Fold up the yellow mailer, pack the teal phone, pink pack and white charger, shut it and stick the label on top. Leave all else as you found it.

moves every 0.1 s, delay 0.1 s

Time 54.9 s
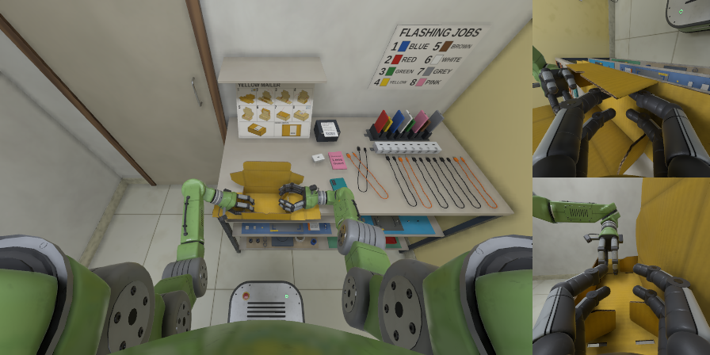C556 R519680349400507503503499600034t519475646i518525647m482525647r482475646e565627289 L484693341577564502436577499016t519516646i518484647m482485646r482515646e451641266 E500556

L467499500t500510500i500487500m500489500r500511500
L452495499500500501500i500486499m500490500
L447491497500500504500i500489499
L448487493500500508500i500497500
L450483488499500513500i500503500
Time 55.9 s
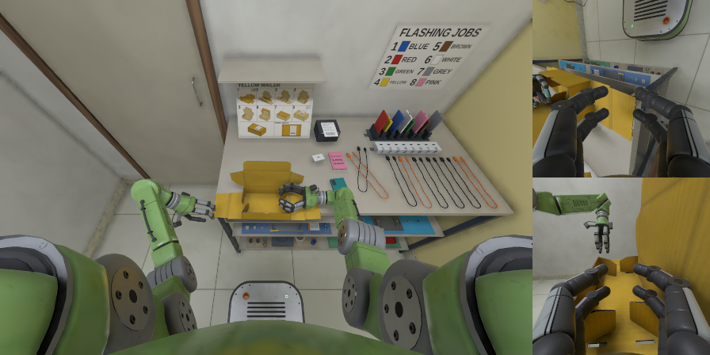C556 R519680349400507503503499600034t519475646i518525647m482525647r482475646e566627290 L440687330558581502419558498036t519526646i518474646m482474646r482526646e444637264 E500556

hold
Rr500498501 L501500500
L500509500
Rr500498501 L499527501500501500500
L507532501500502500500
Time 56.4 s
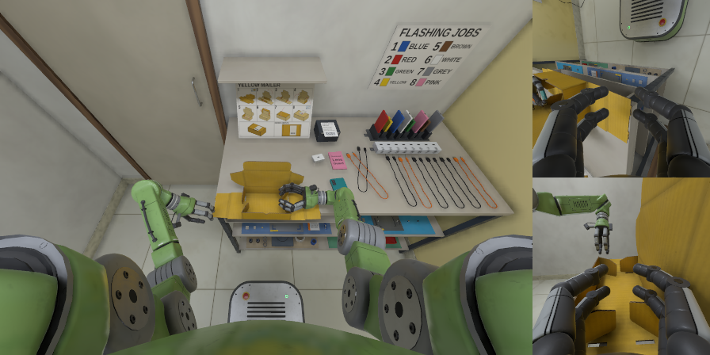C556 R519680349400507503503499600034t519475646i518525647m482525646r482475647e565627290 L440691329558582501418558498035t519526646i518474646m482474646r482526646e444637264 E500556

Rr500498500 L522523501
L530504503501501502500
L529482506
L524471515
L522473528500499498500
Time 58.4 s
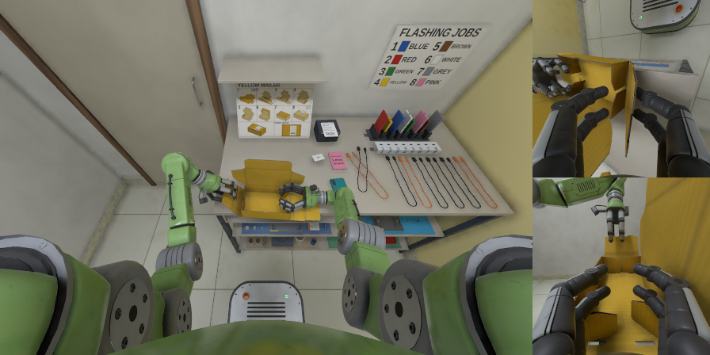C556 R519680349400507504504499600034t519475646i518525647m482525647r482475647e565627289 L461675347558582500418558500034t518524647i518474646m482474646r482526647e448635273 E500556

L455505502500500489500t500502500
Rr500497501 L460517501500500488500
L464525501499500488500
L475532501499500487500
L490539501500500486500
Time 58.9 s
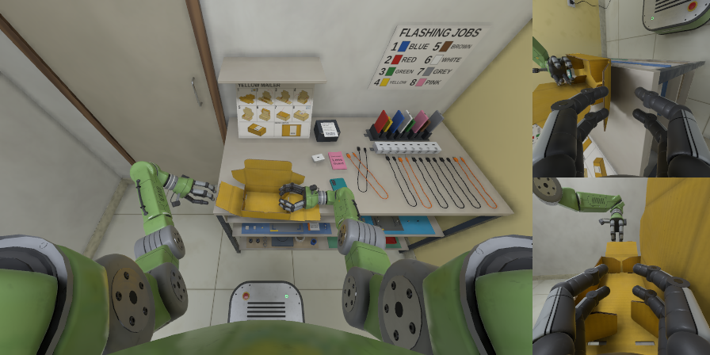C556 R519680349400507504504499600034t519475646i518525647m482524646r482474647e566627289 L440682348575566499434575500036t518526647i518474646m482474646r482526647e434630282 E500556

L500533500500500489500
Rr500499500 L503517500
Rm500501500
hold
L501500500
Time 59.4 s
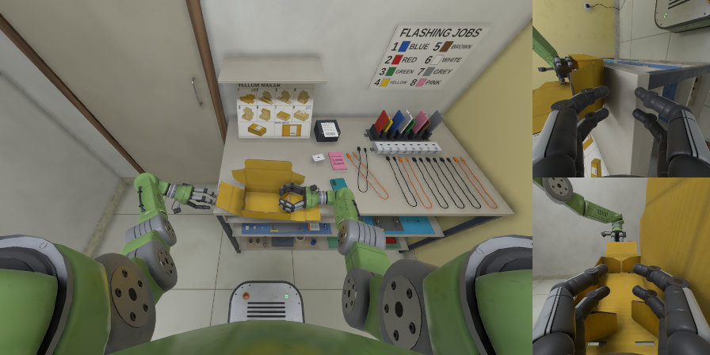C556 R519680349400507504504499600034t519475646i518525647m482525646r482475647e566627289 L439692347583555499445583500036t518526647i518474646m482474646r482526647e427628289 E500556

L509500503500500500500
Ri500501500r500499499 L523499509500502498500
Re500506500 L534496510500503496500
Rm500500501 L537492508500503495500
L536488503500502494500
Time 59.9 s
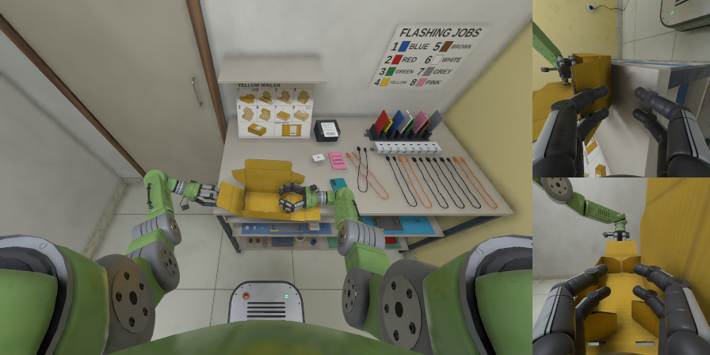C556 R519680349400507504504499600034t519475646i518525647m482525646r482476646e566627289 L450691351585552497448585502036t518526647i518474646m482474646r482526647e430628290 E500556

L535483500500501493500
Rr500497501 L535482497499500495500
L536484497
L534489498500500503500
L529494498501500510500
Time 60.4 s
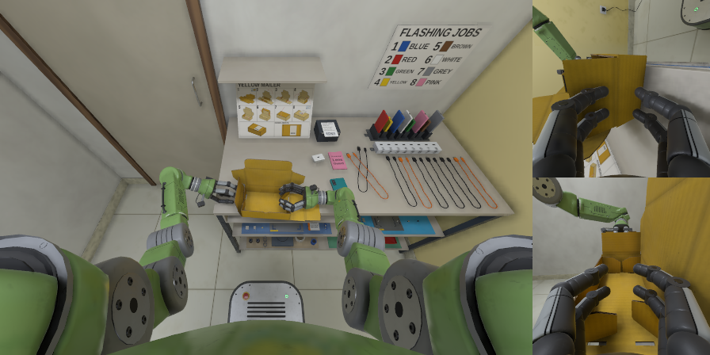C556 R519680349400507504504499600034t519475646i518525647m482526647r482475647e565628288 L468682351588547495453588502035t518526647i518475646m482475646r482526647e439632285 E500556

R498506494m500499499 L522497499501500516500
R498505494e500504500 L515500499501500518500i500496502m500496502
R499504494e499504499 L510502499502500519500i500496502
R499502495 L508502499502500519500i500496502m500496502
R499501495i500499500 L507502499501500520500i500496501
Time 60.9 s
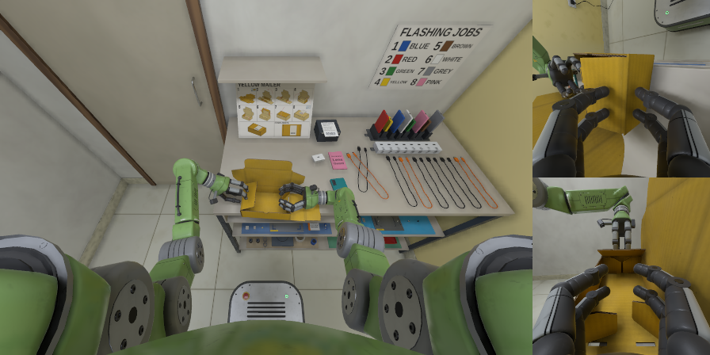C556 R519679348400507503503499600035t519475646i518526647m482526646r482475647e565628287 L476682350570571497429570504034t518526647i518475646m482474647r482526647e448635277 E500556

R498499496 L506502498501500520500m500499500
R499498496m500498500 L505503498501500520500m500501499
R499499497 L505504498501500520500i500499500
L505505499501500520500i500501500
Rm500500501r500501500 L504505499502500519500m500501500
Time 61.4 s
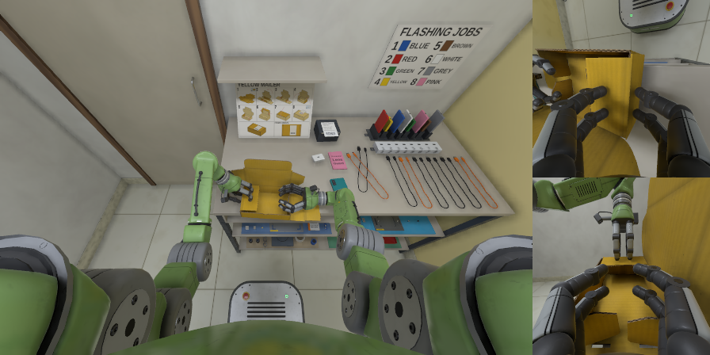C556 R519679347400506503503501600034t519475646i518525647m482524646r482473647e564629286 L478683350540592498409540504038t518526647i518472647m482474646r482526647e454635275 E500556

Rm500501500 L504506499502500519500i500502499
L504509499501500520500
Rr500501500 L503516499501500518500
Rr500502500 L502526499501500515500
L500525498501500511500
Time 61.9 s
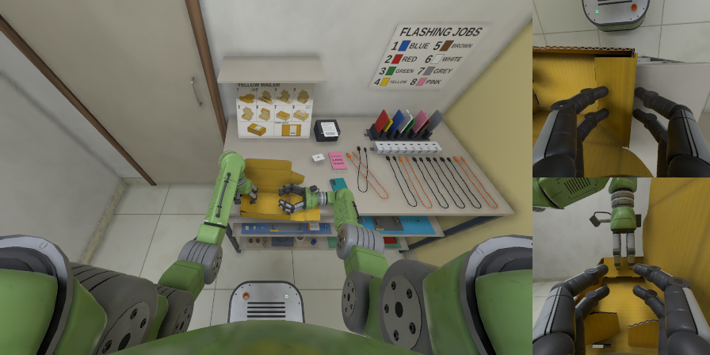C556 R519679347400505503503501600034t519475646i518525647m482525646r482474647e564629286 L479689350507600500400507505036t518526647i518474646m482474646r482526647e460635275 E500556

L499513499
Li500501501
hold
Lm500501501
Lt500495500i500499500m500500501r500495500
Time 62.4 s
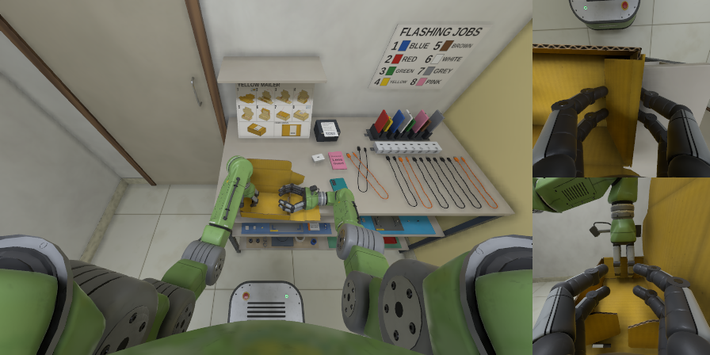C556 R519679347400505503503501600034t519475646i518525647m482525646r482475647e564629286 L479694350500600500400500505036t518526647i518474647m482473646r482526647e461637275 E500556

Rm500500501 Lm500499500
L498500498t500495500m500500499r500495500
L497500498t500499499i500503499m500504499r500499499
Rm500499500 Lt500487495i500523493m500523493r500482493
L498500499t500476489i500540482m500540482r500465483
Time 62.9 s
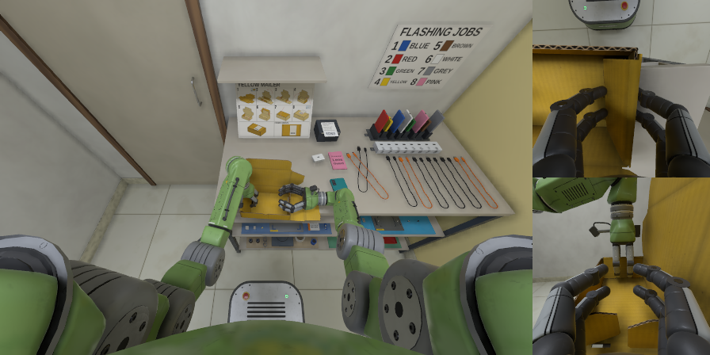C556 R519679347400505503503501600034t519475646i518525647m482526647r482475647e564629286 L478694349500600500400500505032t518522646i518473647m482473647r482522646e461637274 E500556

L498499499500501500500t500468483i500545474m500545473r500456473
Rm500499499 Li500536479m500536479
Rr500501499 L499498500t500477487i500529483m500529483r500464477
L498498499
L497499499500500500500i500530482
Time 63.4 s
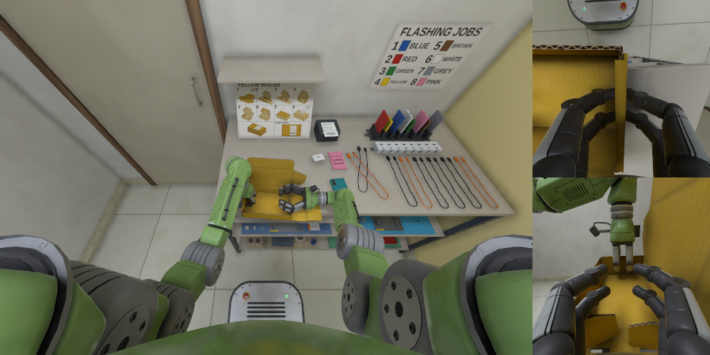C556 R519679347400506503503500600034t519475646i518525647m482524646r482476646e564629286 L478694349500600500400500505003t518509642i518490642m482491642r482509642e461637274 E500556

Li500531481
L498499499
Rr500499501 L497499499
L497499499
Rm500501500 L497499499
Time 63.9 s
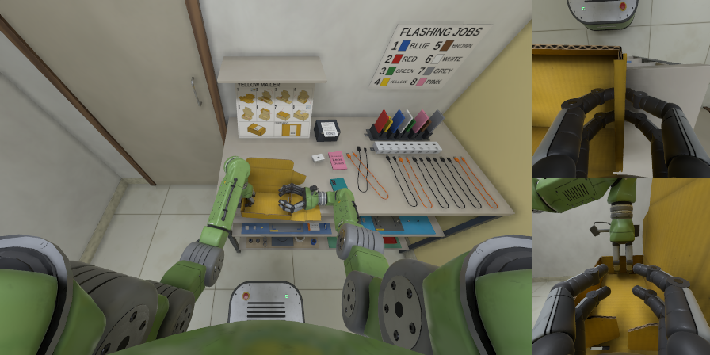C556 R519679347400506503503500600034t519475646i518525647m482524646r482475646e564629286 L477694349500600500400500505003t518509642i518490642m482490642r482509643e461637274 E500556

hold
L498499499
L498499498
hold
Rm500501501
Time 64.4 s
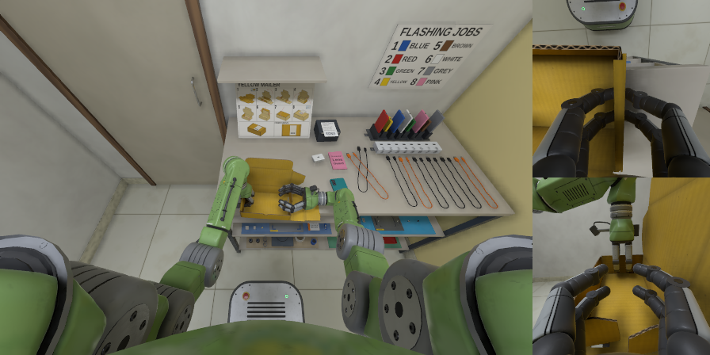C556 R519679347400506503503500600034t519475646i518525647m482525646r482475647e564629286 L476694349500600500400500505003t518509642i518490642m482490642r482509643e460637273 E500556

hold
hold
L499501499500501502500t500483491i500525486m500525487r500472482
L500502499500501503500t500489496i500517493m500516494r500479489
L500502499500500503500t500493497i500512496m500511497r500484492
Rm500499499 L500502500500500504500t500495498i500508497m500507498r500487494
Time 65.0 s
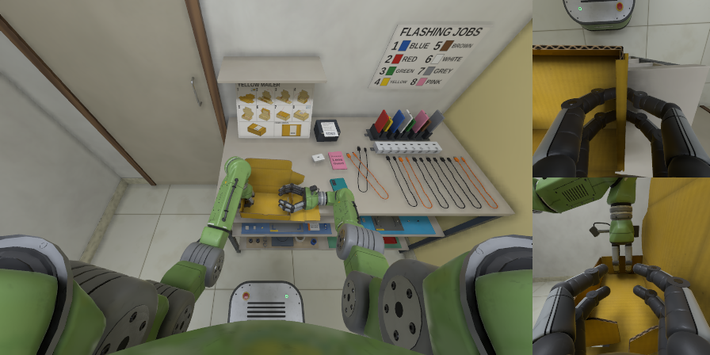C556 R519679347400506503503500600034t519475646i518525647m482526647r482475647e564629286 L476695349497600500400497505004t518509643i518490643m482490643r482510643e461637274 E500556

L500502499500501504500t500496498i500506498m500505499r500489495
L501502499500501504500t500497499i500504499m500503500r500491496
L500503499500500504500t500498499i500503500m500502500r500492496
L500504499500500504500i500502500m500501500r500493496
L501505498500500504500t500499499i500501500r500493497
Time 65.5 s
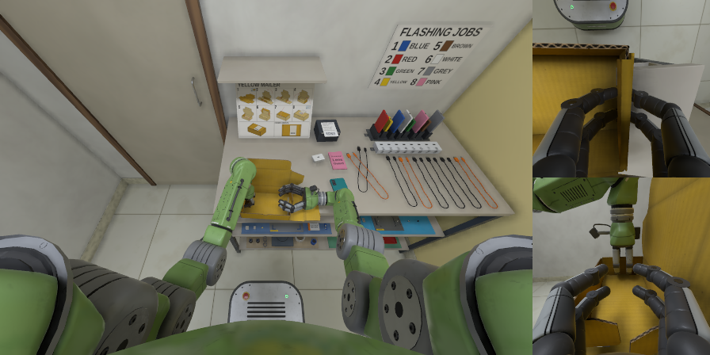C556 R519679347400506503503500600034t519475646i518525647m482525646r482475647e564629286 L476695349490599500401490505006t518510644i518488644m482489644r482510644e462637275 E500556

Rr500499499 L501505498500500503500m500501500r500494498
Lr500495499
Lt500499500m500501500
Rm500501500r500499500 Li500501500r500495498
Lm500501500
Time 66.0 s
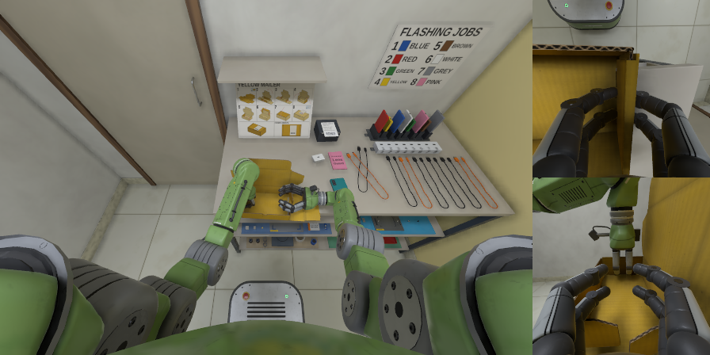C556 R519679347400506503503500600034t519475646i518525647m482525646r482475646e564629286 L476696349486599500401486505007t518511644i518488644m482488644r482511644e463637275 E500556

R501498499r500499501 Lt500499500r500496499
R505492498500503500500 Lt500500499i500501500m500501500r500499500
R512485497500506498500 L500500499t500501500i500499500m500499500r500501500
R522484495500505495500r500501500 Lt500502500r500501500
R529488494499503491500 Lt500502500i500498500m500498500r500502500
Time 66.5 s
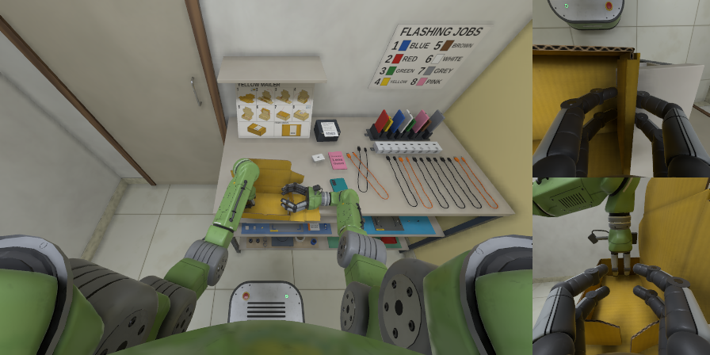C556 R522675346401508508508500600034t519475646i518525647m482526646r482474647e564629280 L476697349486599500401486505009t518512644i518487644m482487645r482512644e463637274 E500556

R533493494499501489500 L500499499t500503500i500497500m500497500r500502500
R534495495501499488500m500499500 L500496499t500503500i500497500m500496500r500503500
R530497496510496487500 L500483499500500497500t500503500i500497500m500496500r500504500e498501500
R526499496519493487500 L499470499500500494500t500505501i500496501m500495501r500506501e497498500
R524500496524491487500 L498464498500500493500t500505502i500496502r500506502e496495501
